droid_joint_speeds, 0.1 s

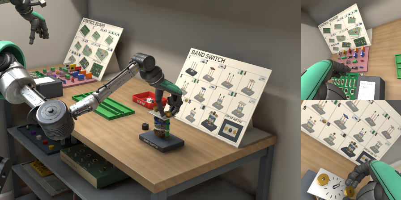R joints -42 53 85 96 65 -81 5, 248 -724 973, -1 1 -100, 75 -66 -1, 22, tips 13 29 124, 23 66 125, 6 67 125, -10 40 61, -22 39 55. L joints 121 13 -81 90 -105 96 -105, 506 -67 1128, 0 0 -100, -100 0 0, 96, tips 15 12 123, 21 -106 124, 4 -106 125, -13 -107 122, -28 -104 102. Torso joints 210. Base. Camera -1092 -1107 1525, 89 30 -34, 32 -95 1

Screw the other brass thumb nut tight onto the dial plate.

[0.20, 0.47, 0.01, -1.13, 1.14, -0.57, -2.52, 0.83, 0.009, 0.023, 0.000, 0.000, -0.017, 0.000, 0.000, -0.016, 0.005, 0.000, 0.005, 0.024, -0.002, 0.000, 0.025, 0.00, 0.00, 0.00, 0.00, 0.00, 0.00, 0.00, 0.00, 0.000, 0.000, 0.000, 0.000, 0.000, 0.000, 0.000, 0.000, 0.000, 0.000, 0.000, 0.000, 0.000, 0.000, 0.000, 0.000, 0.000, 0.000, 0.00]
